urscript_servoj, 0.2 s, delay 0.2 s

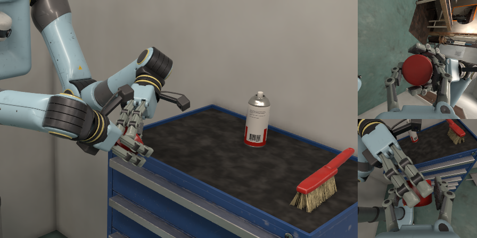R joints 63 -10 37 54 -97 117, 613 60 175, -16 83 -53, 96 0 -30, 77. L joints 35 -5 91 42 -88 -136, 619 46 178, 43 -72 -54, 26 -47 84, 63. Torso joints 562. Camera 1443 -688 677, -63 68 -37, 72 70 6
servoj([1.0985, -0.1797, 0.6372, 0.9383, -1.6938, 2.0406]) # right
rq_move(67) # right
servoj([0.6186, -0.0806, 1.5810, 0.7290, -1.5312, -2.3696]) # left
rq_move(100) # left
set_torso([0.562])

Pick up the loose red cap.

servoj([1.0996, -0.1794, 0.6348, 0.9390, -1.6945, 2.0403]) # right
rq_move(122) # right
rq_move(123) # left
